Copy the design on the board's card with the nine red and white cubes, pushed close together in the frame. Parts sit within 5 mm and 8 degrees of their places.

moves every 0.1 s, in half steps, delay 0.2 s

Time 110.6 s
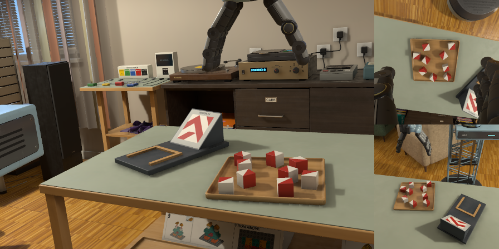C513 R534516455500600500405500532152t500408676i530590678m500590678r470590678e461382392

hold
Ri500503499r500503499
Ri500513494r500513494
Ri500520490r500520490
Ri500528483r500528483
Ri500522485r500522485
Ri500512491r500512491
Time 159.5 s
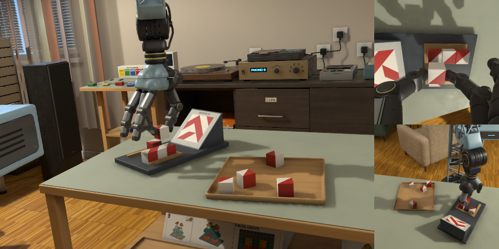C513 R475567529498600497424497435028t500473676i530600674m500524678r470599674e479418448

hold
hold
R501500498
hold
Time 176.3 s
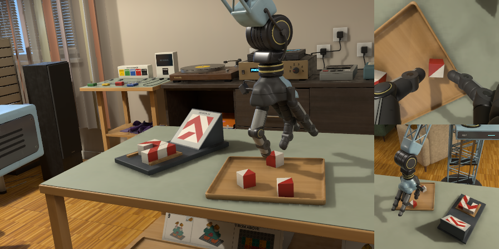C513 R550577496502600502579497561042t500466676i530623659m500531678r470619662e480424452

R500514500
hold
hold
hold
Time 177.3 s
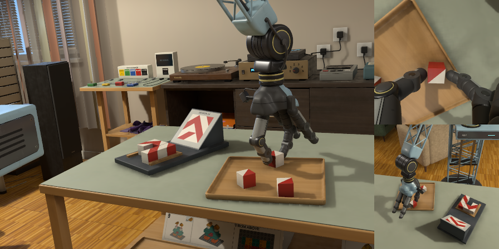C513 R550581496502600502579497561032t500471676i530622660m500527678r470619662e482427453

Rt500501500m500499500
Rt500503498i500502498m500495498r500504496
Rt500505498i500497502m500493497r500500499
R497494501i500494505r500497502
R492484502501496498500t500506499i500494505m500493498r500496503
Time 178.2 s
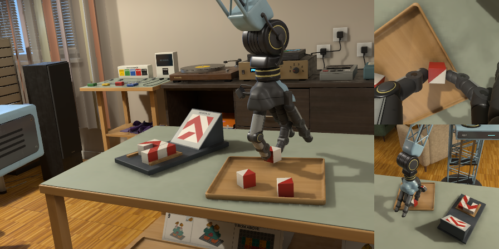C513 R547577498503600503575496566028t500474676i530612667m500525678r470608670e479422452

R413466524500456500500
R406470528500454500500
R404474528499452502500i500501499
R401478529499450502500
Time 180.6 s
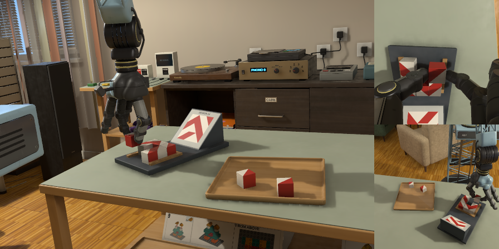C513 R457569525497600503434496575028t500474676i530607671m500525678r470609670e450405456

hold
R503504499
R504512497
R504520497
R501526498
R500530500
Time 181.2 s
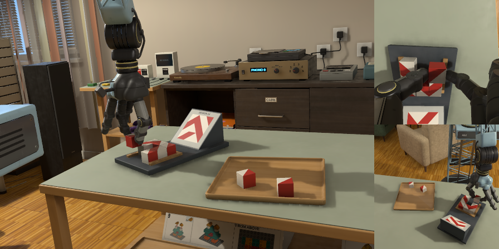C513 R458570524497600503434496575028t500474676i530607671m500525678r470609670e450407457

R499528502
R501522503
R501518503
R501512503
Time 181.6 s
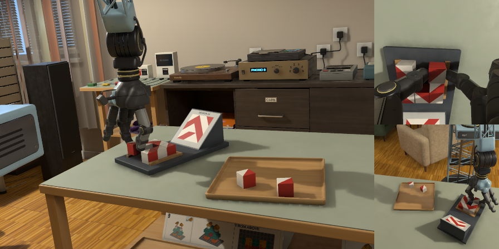C513 R458576525497600503434496575028t500474676i530607671m500525678r470609670e451410460

R501508503
hold
hold
hold
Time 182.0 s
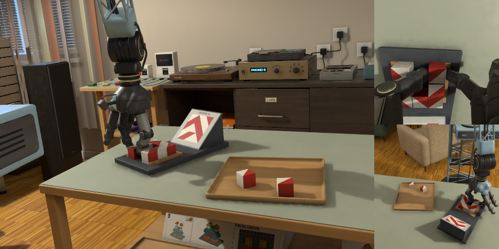C513 R458578525497600503434496575028t500474676i530607671m500525678r470609670e452411462

Rt500502499i500502499m500496499r500501499
Rt500501500i500501500m500499500r500501500
Rt500499500m500501500
Rt500499500r500501499
Rt500499500m500501500
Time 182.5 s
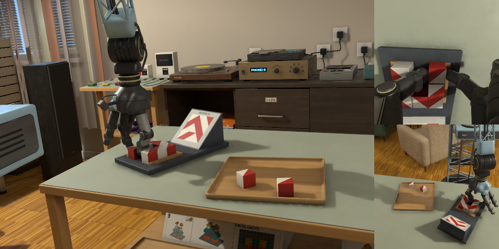C513 R458578525497600503434496575029t500474676i530607671m500526678r470608670e452411461

Rt500498500m500501500
Rt500496500m500503500
Rt500497500
Rt500497500i500508494m500501500r500507495
Ri500512491r500512492
R500494500i500509493r500513490
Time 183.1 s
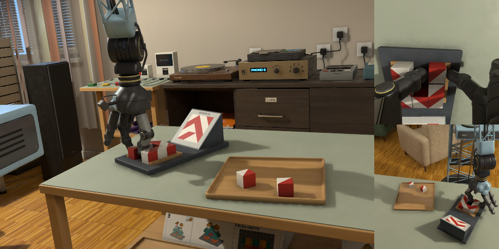C513 R458578525497600503434496575036t500470676i530606671m500529678r470608670e452411461

R500484500i500514488r500509492
R505466496i500512490r500505495
R513450489500498500500r500505496
R533444475500494500500
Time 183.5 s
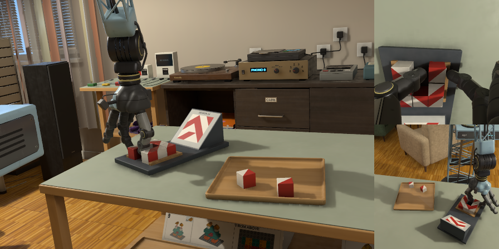C513 R458577525497600503434496575037t500469676i530612667m500529678r470619662e452411461

R556448453500486500500i500506494
R578458434498482499500i500503497r500505496
R592468426500478500500i500503497
R594480422500478500500i500503497r500502498
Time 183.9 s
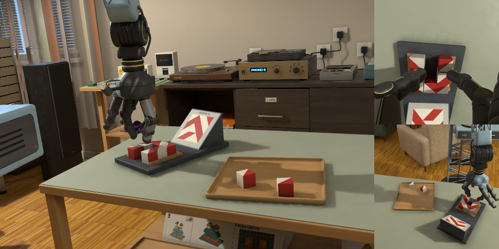C513 R466566519497600503430496571037t500469676i530619662m500529678r470622659e456402448

R597488421500478500500i500507494
R595494420498478499500
R594498422498478499500
R597500421499478502500i500503497
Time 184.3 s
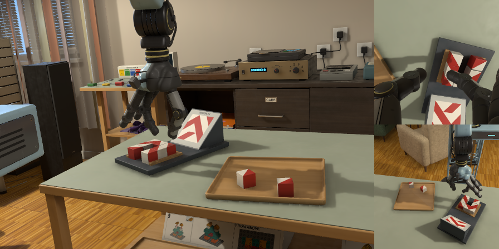C513 R485562503497600503419496559037t500469676i530620661m500529678r470625657e467399434

R597502421500478500500
R597504421500478500500
R594508422498478499500
R595510420498478499500
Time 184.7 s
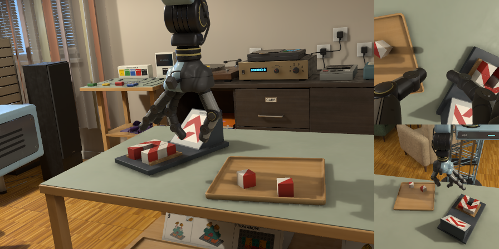C513 R504562487497600502411496546037t500469676i530624657m500529678r470625657e478400421

R595512420500478500500
R594512422501478498500
R596516423501480498500
R591520425498480499500
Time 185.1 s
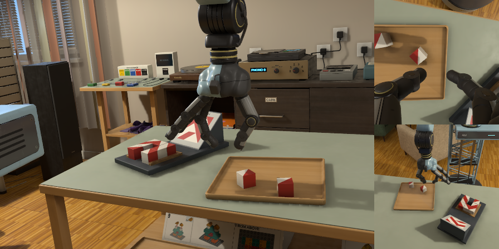C513 R523564471496600502405496531037t500469676i530625657m500529678r470625657e488404409

R582520431498482499500
R565520445500484500500
R550518459500488500500
R534516473
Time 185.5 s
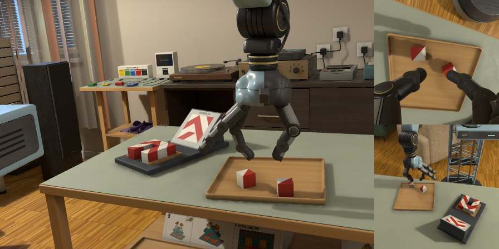C513 R541568457496600501402496518037t500469676i530625657m500529678r470625657e497410398

R517512486499496497500
R505506496
hold
R500500500
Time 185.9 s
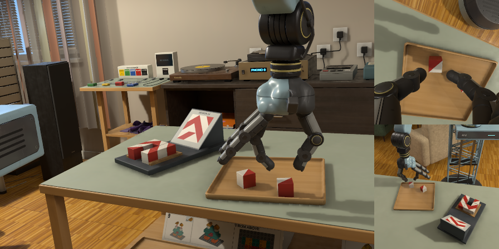C513 R547571452496600501401496513037t500469676i530625657m500529678r470625657e500412396

hold
hold
R497508501t500499500m500501500
R497518501500502500500t500498500m500503500
R498528499
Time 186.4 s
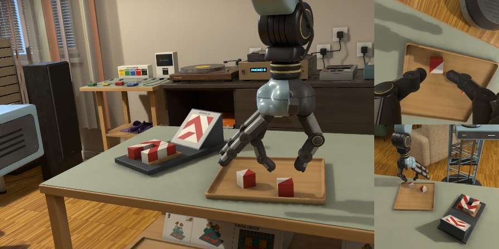C513 R547571452497600501401497513037t500468676i530625657m500529678r470625657e500413396

R500534500
R500536500
R499536502
R500524500
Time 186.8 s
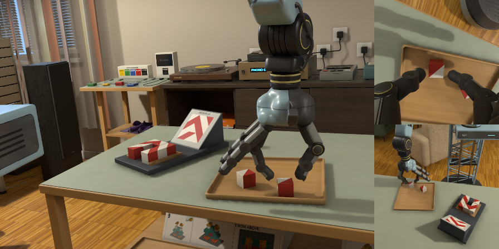C513 R546577452497600501401497513041t500467676i530625657m500532678r470625657e502415398

R500514500
R500506500500500500500
hold
hold
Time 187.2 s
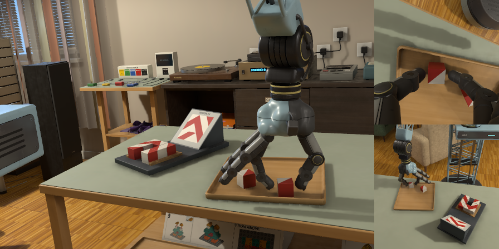C513 R546582452497600501401497513042t500467676i530625657m500532678r470625657e505419400

hold
Rt500505500m500496500
Rt500506500m500495500
Rt500506500m500495500
Rt500506500m500495500
Rt500506500m500495500
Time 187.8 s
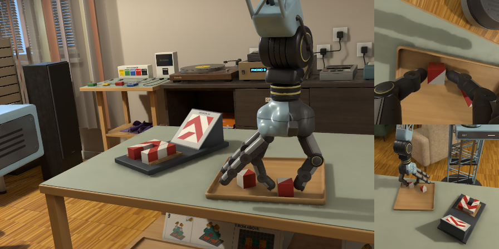C513 R546582452497600500401497513033t500471676i530625657m500528678r470625657e505419400

Rt500503500m500495500
Rt500503499i500499501m500496499r500499501
Rt500505498i500493506m500492497r500494505
R500496500r500493506
R498488499t500507498i500492506m500490497r500493506
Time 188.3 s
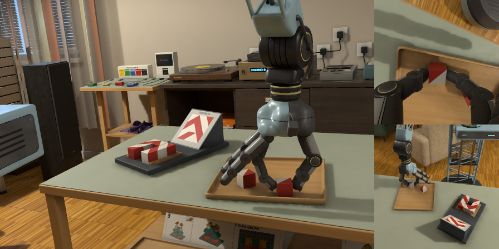C513 R546582452497600500401497513028t500474677i530623658m500526679r470623658e505419400

R494472503500498500500i500492506r500492506
R488456509500496500500i500492506m500491498r500492506
R474444522500492500500i500492505r500492506
R454438536499488502500i500492505r500492505
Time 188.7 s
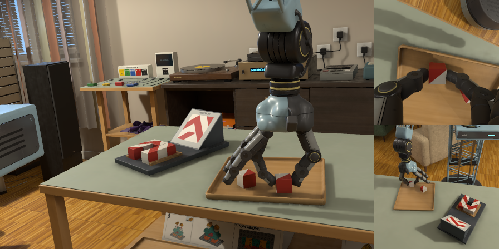C513 R545577452497600500401497512027t500475676i530613666m500526678r470614666e502415399

R434444552499482502500i500492505r500495503
R423452564500476500500i500492504
R413464568500474500500i500494503r500496502
R410472571500474500500
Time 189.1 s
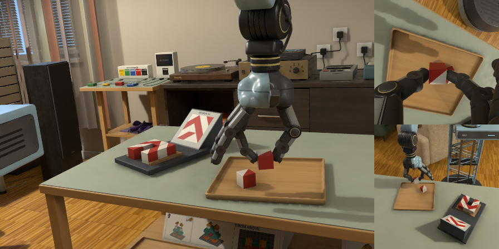C513 R534566462497600500400497501027t500475676i530604672m500526679r470606671e494407401

R407482572499474502500
R408488574499474502500r500496502
R408492574501474503500
R408496574502474501500
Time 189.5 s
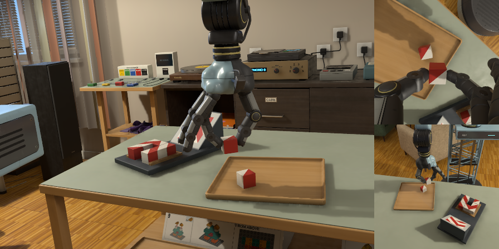C513 R515561476497600499402497482027t500475676i530600673m500526679r470603673e487403409

R407500572502472501500
R407502572500472500500
R408506574500474500500
R408508574500474500500
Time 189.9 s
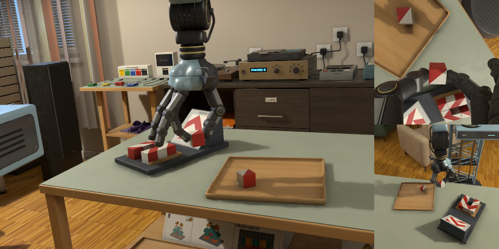C513 R499561489497600499406497466027t500475676i530600673m500526679r470600674e484403417

R409512573501474503500
R410512571501474503500
R413516568502474501500
R420518565500476500500
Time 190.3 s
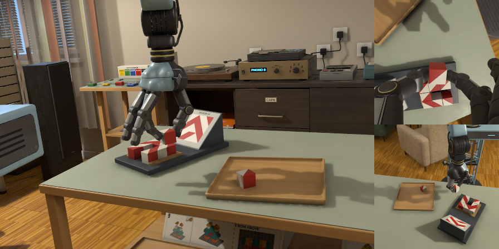C513 R479563505496600498415496448027t500475676i530600673m500526679r470600674e479406432

R433520554500480500500
R448520540502486501500
R466516527503490499500
R480512514
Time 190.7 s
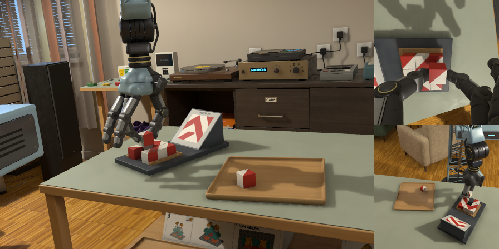C513 R465567517497600497423496436027t500475676i530600673m500526679r470600674e475411443

R493508505500498500500
hold
R500500500
hold
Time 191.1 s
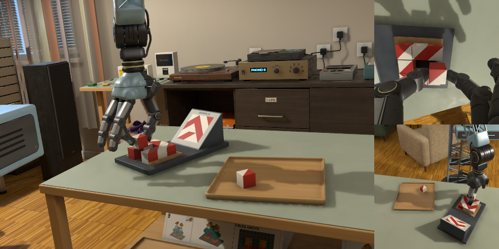C513 R462569519497600497425496434027t500475676i530600673m500526679r470600674e474412445

hold
hold
R503500499
R503500502500502500500
R503500502
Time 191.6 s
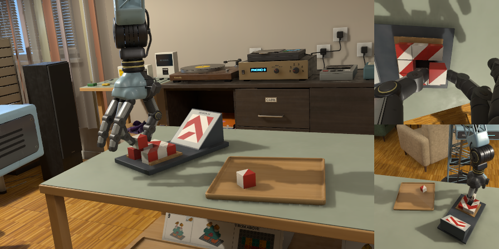C513 R462569519497600498425496434027t500475676i530600673m500526679r470600674e475412445

R502502501
R500504500
R500506500
R500508500
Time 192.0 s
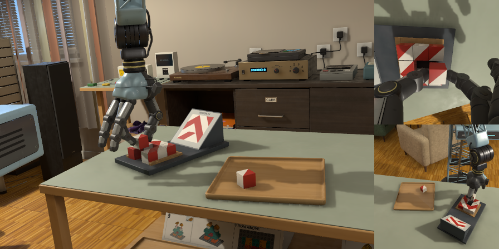C513 R463569519497600498424496435027t500475676i530600673m500526679r470600674e475413446

R500512500
R500518500
R500524500
R500526500
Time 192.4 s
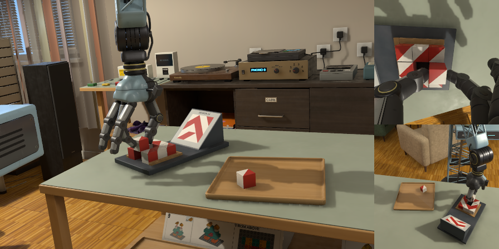C513 R463572519497600498424496435027t500475676i530600673m500526679r470600674e475414447

R500524500
R500520500
R500516500
R500512500
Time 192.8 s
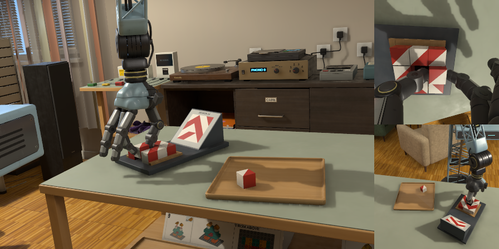C513 R463577519497600498424496435027t500475676i530600673m500526679r470600674e476417450

R500508500
R500504500
hold
hold
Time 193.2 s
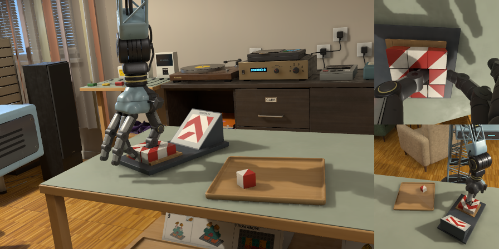C513 R463579519497600498424496435027t500475676i530600673m500526678r470600674e476418451

Rt500503499m500495498
Rt500499500m500499500
Rm500501500
Rt500499500
Rt500499500m500501500
Rt500499500m500501500
Rt500494500i500502499m500505500r500502499
Ri500513493r500513493
Ri500518489m500502499r500516490
Rt500498499i500517488m500499499r500515490
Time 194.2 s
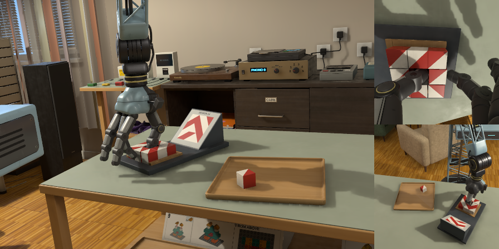C513 R463579519497600498424496435038t500470676i530604672m500531679r470604672e476418451

R500494500i500512491r500511491
R500484500i500508494m500499500r500511491
R505466496500504500500
R510448490500510500500i500502498
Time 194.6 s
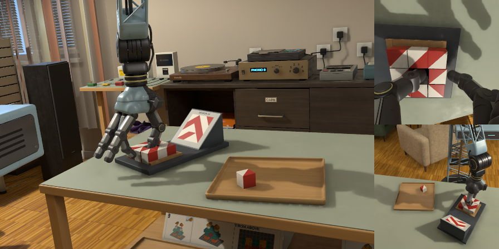C513 R463578519497600498424496435039t500468676i530623659m500530678r470620661e476417450

R526442478500522500500
R547446462500538500500i500503497
R565458449500554500500
R575470441500562500500
